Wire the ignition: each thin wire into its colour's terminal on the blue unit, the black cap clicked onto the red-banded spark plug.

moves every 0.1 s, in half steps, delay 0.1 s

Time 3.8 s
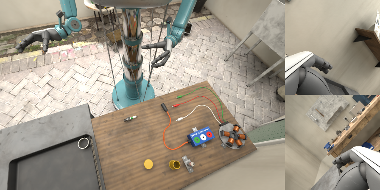C562 R385605358492499400401507508096t515488623i521606624m504606625e410549441 L510605355407506463464512593096t515512623i521394624m504396625e565556439

Li495500500m502555459
Lm502538454
Li498500500m502515468
hold
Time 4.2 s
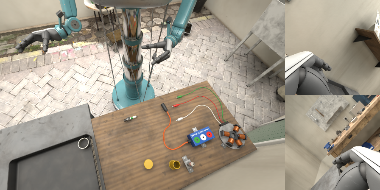C562 R385605358492499400401507508096t515488623i521606624m504606625e410549441 L510605355407506463464512593072t515512623i516396624m506455582e565556439

hold
L502500499t500499500i500501500
Lt500494501i500507501m500500499
L502498499t500489501i500511501
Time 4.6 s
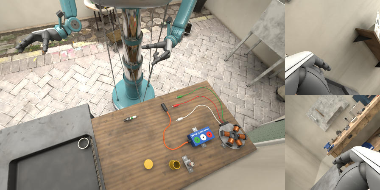C562 R385605358492499400401507508096t515488623i521606624m504606625e410549441 L510605355407506463464512593070t515511623i516396624m506457575e565556439

Lt500486500i499514497
Lt500487495i500514491
Lt500488489i500514484
Lt500488484i501511486
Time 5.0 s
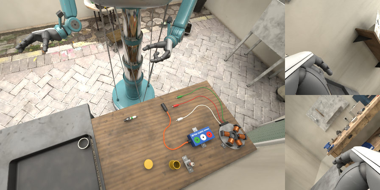C562 R385605358492499400401507508096t515488623i521606624m504606625e410549441 L510605355407506463464512593043t516494622i515416619m506457574e565556439

L502502499t500490487i501510492
L509502492501498497500t501488492i501510497
L528502479503492492500t501490497i501505500
L549502463507486486500t502490499i501505500
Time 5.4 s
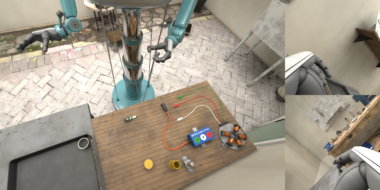C562 R385605358492499400401507508096t515488623i521606624m504606625e410549441 L512605354408507462463512592022t516480607i517429608m506457574e565556438

L572502451511482480500t500499500i500501500e532490503
L594496439514478477500t500497498i501508497m500500498e542488501
L608488433515476474500t499503500i500502500m500499500e546484501
L615478434518476472500t500498500i500501501m500500501e547480503
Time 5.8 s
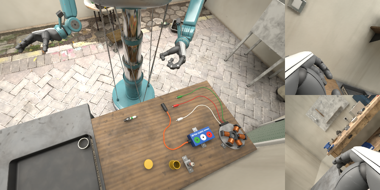C562 R385605358492499400401507508096t515488623i521606624m504606625e410549441 L529605342416524451452511587014t517474606i518435606m506457573e571554439

L617466438520478471500t501495499i501504499m500500501e551476502
L612456447522482471500t501500500i500500501
L600448458523488472500t501499500i500499500
L583440470524492476500e550470500
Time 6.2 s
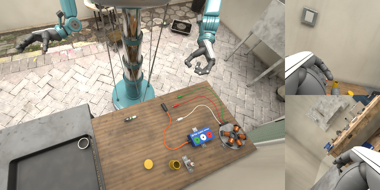C562 R385605358492499400401507508096t515488623i521606624m504606625e410549441 L553598330431548446443509582011t517473606i518436607m506457574e583549439

L565436480523496479500t500499501e548470499
L547436493523502479500e542472497
L529442502522506481500e538472497
L517450508519508483500e531476495
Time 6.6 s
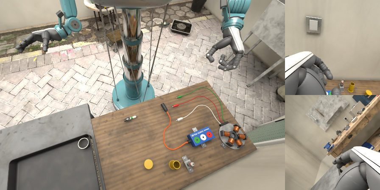C562 R385605358492499400401507508096t515488623i521606624m504606625e410549441 L567586327441567455443504582012t518472607i518434607m506456574e593542439

L509458511516510486500e526478495
L505468511511508491500e520484496
L503482507507506495500e513490499
L502492504503502497500e505496498
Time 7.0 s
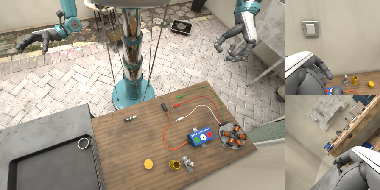C562 R385605358492499400401507508096t515488623i521606624m504606625e410549441 L568578329444576466448500586012t518472607i518434607m506456574e599538438

hold
hold
hold
R500502500 L500504500
R500510500e507510501 L500510500e496512500
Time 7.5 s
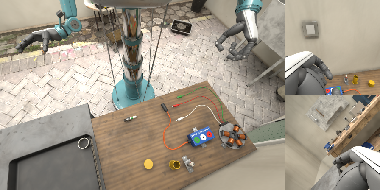C562 R385605358492499400401507508096t515488623i521606624m504606625e410549441 L569577330445577467449500586012t518472607i518434607m506456574e600537438

R500518500e510520502 L500518500e492524501
R500526500e511528504 L500526500e492534501
R500532500e508534503 L500532500e494540501
R500540500e507542501 L500540500e494546501
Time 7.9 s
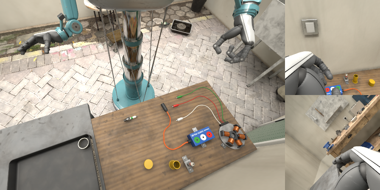C562 R385609358492499400401507508096t515488623i521606624m504606625e412552442 L569581330445577467449500586012t518472607i518434607m506456574e598541438

R500548500e508546499 L499548498e492550501
R500556500e509550492 L499556498e489552500
R500552500e508548492 L500552500e492550501
R500544500e506544499 L500546500e496546502
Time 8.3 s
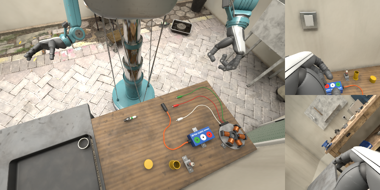C562 R385619358492499400401507508096t515488623i521606624m504606625e414562441 L568591330445577467449500586012t518472607i518434607m506456574e597552438

R500542500e505542502 L500542500e496544502
R500542500e504542500 L500542500e496544502
R500542500e504542498 L500542500e496544502
R500542500e503540501 L500542500e496544502
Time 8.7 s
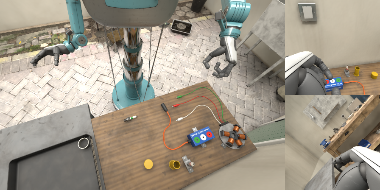C562 R385628358492499400401507508096t515488623i521606624m504606625e415571440 L568601330445577467449500586012t518472607i518434607m506456574e596561438

R500542500e504542500 L500542500e496544502
R500542500e504540500 L500542500e498544501
R500544500e504542498 L500544500e498544501
R500542500e503540501 L500542500e498544501
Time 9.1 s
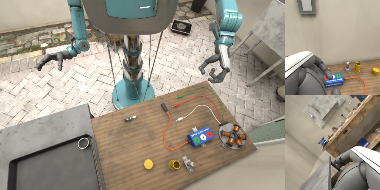C562 R385638358492499400401507508096t515488623i521606624m504606625e416580440 L568610330445577467449500586012t518472607i518434607m506456574e595571439

R500544500e503542501 L500544500e496544500
R501546502e504542498 L500546500e496544500
R500544500e504542498 L500544500e496544500
R500542500e504540498 L500542500e496544500
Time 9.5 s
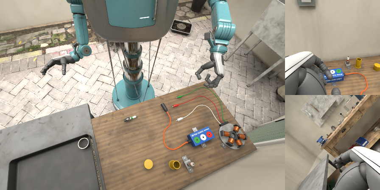C562 R385647358492499400401507508096t515488623i521606624m504606625e416589440 L568620330445577467449500586012t518472607i518434607m506456574e594580439

R500540500e503540501 L500540500e498542501
R500542500e504540498 L500542500e498542501
R500544500e504540498 L500544500e497542499
R500544500e504540498 L500544500e496542500
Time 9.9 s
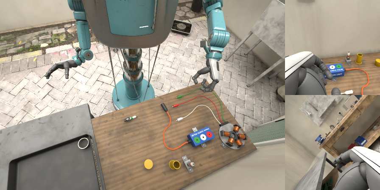C562 R385656358492499400401507508096t515488623i521606624m504606625e417598440 L569628330445577467449500586012t518472607i518434607m506456574e594589439

R500544500e503542497 L500544500e496542500
R500544500e503542497 L500544500e496542500
R500544500e503540497 L500544500e496542500
R500540500e504538498 L500540500e496542500
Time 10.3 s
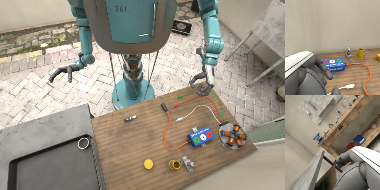C562 R385665358492499400401507508096t515488623i521606624m504606625e418607439 L568638330445577467449500586012t518472607i518434607m506456574e593599439

R499542498e505540496 L500542500e496540500
R500542500e505540496 L500542500e496540500
R500538500e504538498 L500538500e496540500
R500532500e504534505 L500532500e496540502
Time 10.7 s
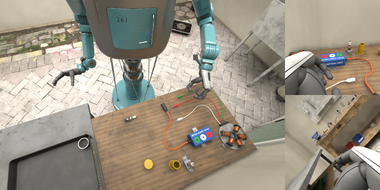C562 R385674358492499400401507508096t515488623i521606624m504606625e419616438 L569647330445577467449500586012t518472607i518434607m506456574e592607439

R500526500e504528505 L500526500e498534501
R500518500e505518502 L500516500e496522502
R500508500e504508500 Le496510502
hold
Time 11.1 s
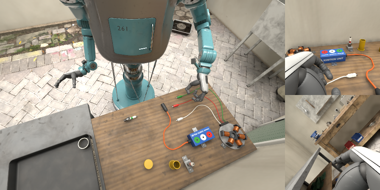C562 R385680358492499400401507508096t515488623i521606624m504606625e419622438 L569652330445577467449500586012t518472607i518434607m506456574e591614439

hold
L475528489504510494500
L454552479505520487500
L442564473508524483500
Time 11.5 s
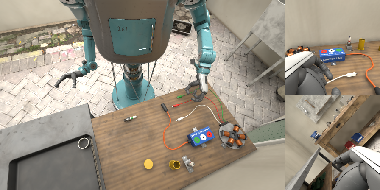C562 R385680358492499400401507508096t515488623i521606624m504606625e420622438 L567654329445578469451500587012t518472607i518434607m506456574e591616438

L442562473509524485500
L456554480506518489500
L474542490502510495500
L487532495501504497500
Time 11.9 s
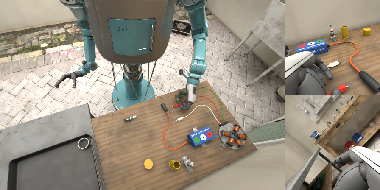C562 R385680358492499400401507508096t515488623i521606624m504606625e420622438 L556667324450585482466500594012t518472607i518434607m506456574e589622427

L495524498
L497516499
hold
hold
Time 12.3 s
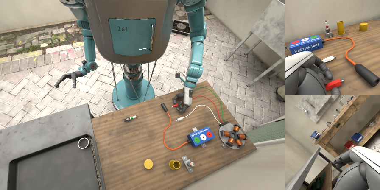C562 R385680358492499400401507508096t515488623i521606624m504606625e420622438 L554672324451585483467500595012t518472606i518434607m506456574e587624425

hold
Lt500495500i500504500
hold
Li500504500
Li500504501
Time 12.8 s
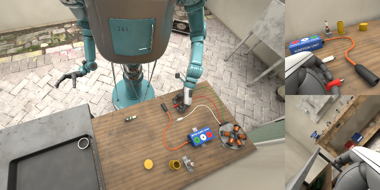C562 R385680358492499400401507508096t515488623i521606624m504606625e420622438 L554672323451585483467500595006t518468606i518437607m506457574e587624425

Li500504501
Lt499498500i500504500
Lt499502500i500505500
Lt500493496i501507496m500500499
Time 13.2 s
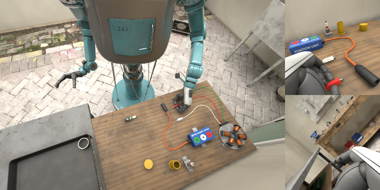C562 R385680358492499400401507508096t515488623i521606624m504606625e420622438 L554672323451585483467500595003t518467606i518441608m506457574e587624425

Lt501484491i503514491m500500497
Lt503477486i505519486m500500497
Lt503479487m500500497
Lt503478486i505521486m500500497
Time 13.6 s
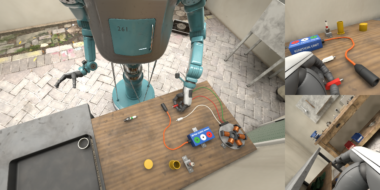C562 R385680358492499400401507508096t515488623i521606624m504606625e420622438 L554672323451585483467500595001t518465605i518443607m506456571e587624425

Lm500500497
Lm500500497
hold
L501502502m500500497
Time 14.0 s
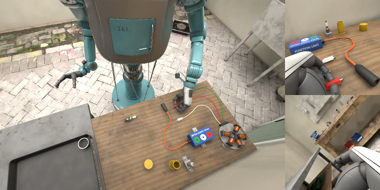C562 R385680358492499400401507508096t515488623i521606624m504606625e420622438 L554672323451585483467500595000t519464606i518442607m506456567e587624425

L501494502
L501482502i505521485m500500497
L504472498500500496500t502480487i505520486m500499498
L506464493500502489500t501482489i504518488m500499498
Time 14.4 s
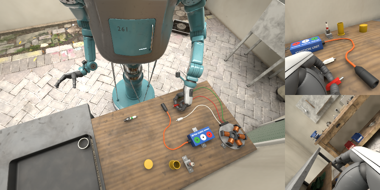C562 R385680358492499400401507508096t515488623i521606624m504606625e420622438 L554670324451586483467500595000t519464606i518443608m506456564e588624425

L511458484501506478500t501486492i503514491m500499498
L516454476503508466500t500490494i502511493m500499498
L518450470503510457500t500491495i502510494
L521446469502510451500
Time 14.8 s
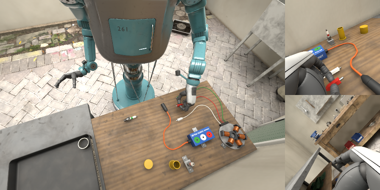C562 R385680358492499400401507508096t515488623i521606624m504606625e420622438 L557661320468594486472505596001t518465606i518443608m506455562e589624421

L524446465502512449500
L524450465502512449500
L525458463504510448500
L527466462504510448500
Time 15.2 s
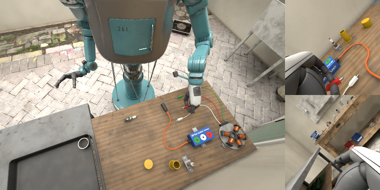C562 R385680358492499400401507508096t515488623i521606624m504606625e420622438 L564650313503599488483512598001t518465606i518443608m506455561e592624406

L530474459504512448500
L532482458504512448500
L534490457502512449500
L534498457502512449500m500500501
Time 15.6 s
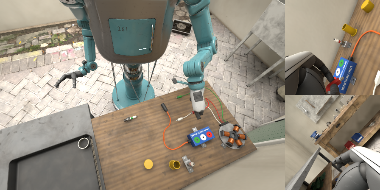C562 R385680358492499400401507508096t515488623i521606624m504606625e420622438 L571645304539591489496513599001t518465606i518443608m506455561e593622392

L535500456502512449500
L535500454504512448500
L536502453502512449500
L537506455502512449500
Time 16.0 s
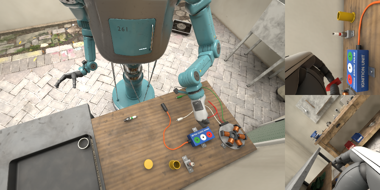C562 R385680358492499400401507508096t515488623i521606624m504606625e420622438 L580644294569571486509510599001t518465606i518443608m506455562e593620384

L540516456502512449500t501489494i502511493
L539526455502510451500e495492474
L533530461503510457500
L527528471501508467500t501487493i503513492
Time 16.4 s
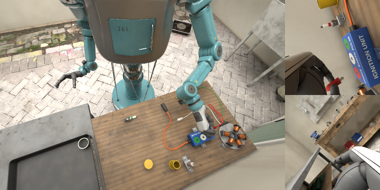C562 R385680358492499400401507508096t515488623i521606624m504606625e420622438 L589647285589542481519503598001t518465606i518443608m506455562e592619378

L515518485500506480500t501484491i503515490
Lt501488493i503512492
Lt501491495i502510494
L500500500
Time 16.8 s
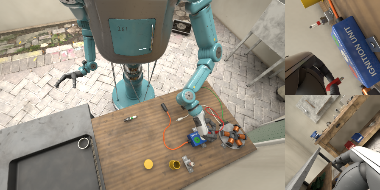C562 R385680358492499400401507508096t515488623i521606624m504606625e420622438 L592649282593530478523500597001t518465606i518443608m506455562e591618376

hold
L500502500
L500510500504500498500
L497518499507502495500
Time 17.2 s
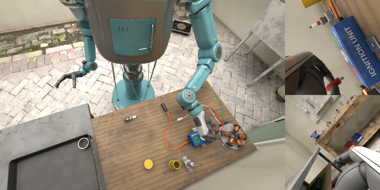C562 R385680358492499400401507508096t515488623i521606624m504606625e420622438 L592650282593531478523500597001t519465606i518443608m506455562e591618376

L497520499508502494500
L499516498507502495500
L499510498
hold
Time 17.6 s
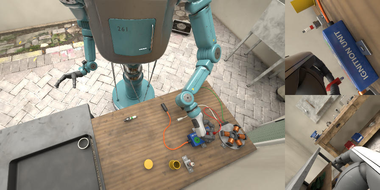C562 R385680358492499400401507508096t515488623i521606624m504606625e420622438 L592653281593528478524494597001t519465606i518443608m506455562e589619375

L500500500
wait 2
L500502500502500499500
L500506500
L501510502
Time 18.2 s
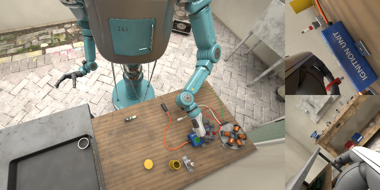C562 R385680358492499400401507508096t515488623i521606624m504606625e420622438 L592654281594528478524493597001t519465606i518443608m506455562e589619375

L499512503
L498512501
L498512501t500490495
L501512502
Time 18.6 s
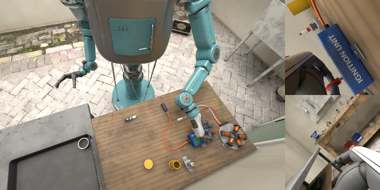C562 R385680358492499400401507508096t515488623i521606624m504606625e420622438 L592656282594528478524493597001t518465606i518443608m506455562e588620375

L502516504t502487493i503512492
L502518505t502485491i503515490
L502520505t503483490i504517488
L502520505t503481488i504519486
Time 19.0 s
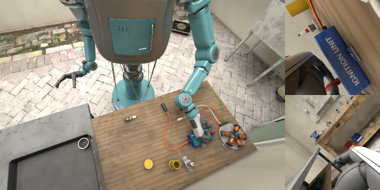C562 R385680358492499400401507508096t515488623i521606624m504606625e420622438 L591657282594528478525494597001t518465606i519443608m506455562e588620375

L503522507t504479487i505520485
L505524507t504478486i505521484
L505524507t504478486i505521485
L502502499500500500500
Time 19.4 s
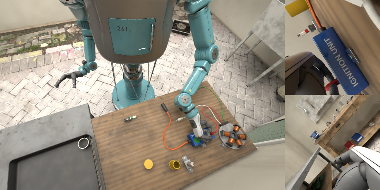C562 R385680358492499400401507508096t515488623i521606624m504606625e420622438 L591658282594527478525495597001t517464605i518443608m506455562e587620375

L502500499503500501500
hold
L504502500
hold
hold
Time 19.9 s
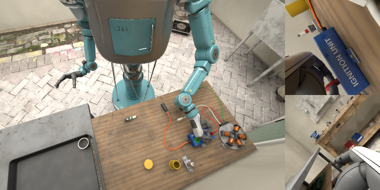C562 R385680358492499400401507508096t515488623i521606624m504606625e420622438 L591658282593528478525494597001t517464606i518443608m506455562e587620376

L503502501t503482489i504517488
L499502503t501493496i501507496
L489498505t500501500i500500501
L475494507i500499500
L460484509501498506500t500502500i500498499
L450474511499498513500t500503500i500497499m500500501
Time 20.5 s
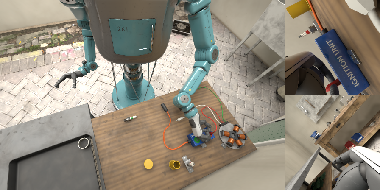C562 R385680358492499400401507508096t515488623i521606624m504606625e420622438 L589657283593528478524494597002t517465606i518441609m506455562e587621376

L447458513499494527500t500507500i499492499m500501505
L448450516497490538500i499494500m500501506
L460454518495488548500m500500506
L476468519494488551500t500501501m500500506
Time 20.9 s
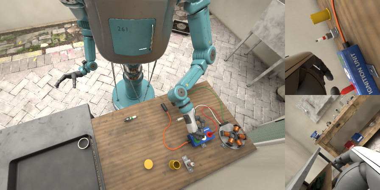C562 R385680358492499400401507508096t515488623i521606624m504606625e420622438 L578650286588545482521499598011t517471606i518435608m506456567e584622376

L491480519496488550500m500501505
L498486521496488550500m500501504e517498519
L501488522496488550500
L501490522496486550500
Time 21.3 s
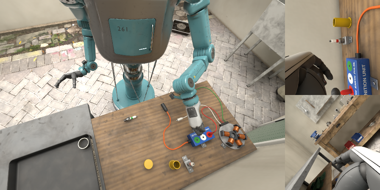C562 R385680358492499400401507508096t515488623i521606624m504606625e420622438 L574646290567573486511509599012t517472607i517434608m506456573e586623379

L501492522494486551500
L503492523494488551500
L503494523496488550500
L503500523496488550500
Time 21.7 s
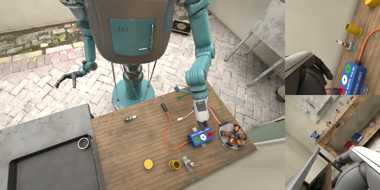C562 R385680358492499400401507508096t515488623i521606624m504606625e420622438 L573645295536592488497514599012t517472607i517434608m506457574e589623386

L502506523496488550500
L502510523496488550500
L502516523494488551500
L503522523494488551500
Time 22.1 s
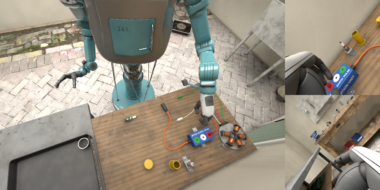C562 R385680358492499400401507508096t515488623i521606624m504606625e420622438 L572646300502599486483514598012t517472607i517434608m506457574e591625395

L503526523496488550500
L502526523496488550500
L502528523496488550500
L502530523496488550500
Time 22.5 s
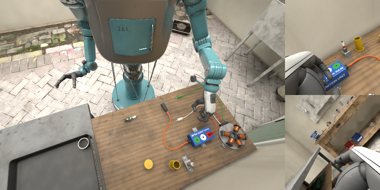C562 R385680358492499400401507508096t515488623i521606624m504606625e420622438 L571650304467592481470509595012t517472607i517434608m506457574e589626407

L500526520495490544500
L500520515497492532500
L501510508499496518500
hold
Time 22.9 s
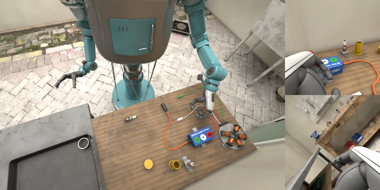C562 R385680358492499400401507508096t515488623i521606624m504606625e420622438 L570655308442577475462501592012t517472607i517434608m506457574e587627415

hold
hold
L476522491501500493500
L453542481504500485500
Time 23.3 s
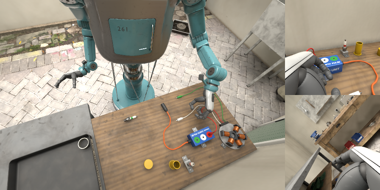C562 R385680358492499400401507508096t515488623i521606624m504606625e420622438 L570655309440576475461500592012t517472607i517434608m506457574e587627416

L442550477505500482500
L447548479506502484500
L463542486506502489500
L478536490503500492500
